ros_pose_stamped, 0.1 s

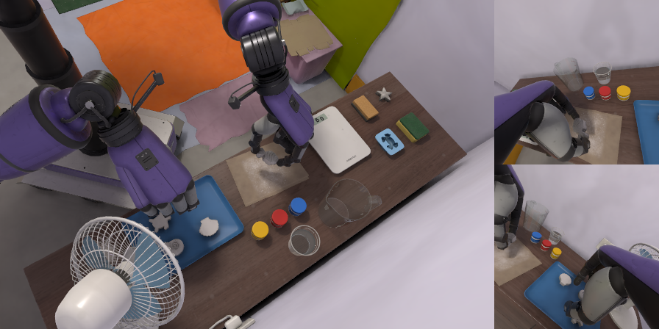R 587 -379 130, 10 0 -100, 79 -61 8, 29, tips 26 43 217, 26 121 220, 11 76 129, -17 70 115, -37 68 104. L 805 -191 104, -19 -15 -97, -97 18 16, 36, tips 26 -40 217, 26 -124 219, 11 -79 110, -18 -75 98, -39 -74 89. Camera 741 -639 988, 1 41 -91, 97 21 10
right_pose: {position: {x: 0.5869, y: -0.3788, z: 0.1295}, orientation: {x: 0.896, y: 0.441, z: 0.044, w: 0.022}}
right_gripper: {position: 0.0289}
right_thumb: {thumb_x: 0.0259, thumb_y: 0.0435, thumb_z: 0.2171}
right_index: {index_x: 0.0264, index_y: 0.1215, index_z: 0.2197}
right_middle: {middle_x: 0.0114, middle_y: 0.0756, middle_z: 0.1294}
right_ring: {ring_x: -0.0174, ring_y: 0.0703, ring_z: 0.1155}
right_little: {little_x: -0.0371, little_y: 0.0685, little_z: 0.1044}
left_pose: {position: {x: 0.8053, y: -0.1905, z: 0.1038}, orientation: {x: 0.640, y: -0.758, z: -0.003, w: 0.122}}
left_gripper: {position: 0.0355}
left_thumb: {thumb_x: 0.0264, thumb_y: -0.0397, thumb_z: 0.2173}
left_index: {index_x: 0.0264, index_y: -0.1239, index_z: 0.2191}
left_middle: {middle_x: 0.0111, middle_y: -0.0790, middle_z: 0.1098}
left_ring: {ring_x: -0.0177, ring_y: -0.0750, ring_z: 0.0980}
left_little: {little_x: -0.0386, little_y: -0.0735, little_z: 0.0891}

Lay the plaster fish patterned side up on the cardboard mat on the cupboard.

right_pose: {position: {x: 0.5775, y: -0.3921, z: 0.1205}, orientation: {x: 0.904, y: 0.424, z: -0.042, w: 0.041}}
right_gripper: {position: 0.0286}
right_thumb: {thumb_x: 0.0260, thumb_y: 0.0433, thumb_z: 0.2172}
right_index: {index_x: 0.0259, index_y: 0.1209, index_z: 0.2195}
right_middle: {middle_x: 0.0111, middle_y: 0.0760, middle_z: 0.1291}
right_ring: {ring_x: -0.0175, ring_y: 0.0709, ring_z: 0.1148}
right_little: {little_x: -0.0366, little_y: 0.0686, little_z: 0.1046}
left_pose: {position: {x: 0.8098, y: -0.1935, z: 0.0908}, orientation: {x: 0.624, y: -0.779, z: -0.003, w: 0.056}}
left_gripper: {position: 0.0200}
left_thumb: {thumb_x: 0.0274, thumb_y: -0.0527, thumb_z: 0.2150}
left_index: {index_x: 0.0280, index_y: -0.1097, index_z: 0.2164}
left_middle: {middle_x: 0.0111, middle_y: -0.0791, middle_z: 0.1098}
left_ring: {ring_x: -0.0181, ring_y: -0.0756, ring_z: 0.0973}
left_little: {little_x: -0.0377, little_y: -0.0734, little_z: 0.0892}
